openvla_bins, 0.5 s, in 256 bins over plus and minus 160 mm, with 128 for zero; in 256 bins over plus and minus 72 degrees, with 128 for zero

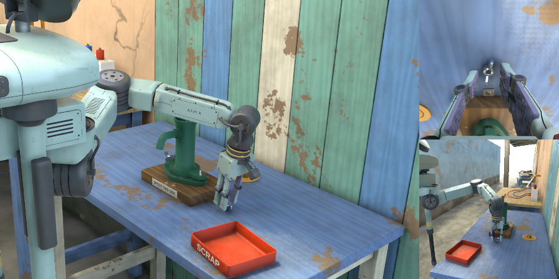R 49 165 1571, -17 86 47, -76 19 -62, 36. Base. Camera 727, 4 -94 -34

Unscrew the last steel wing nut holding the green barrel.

80 73 115 127 156 138 112 128 128 128
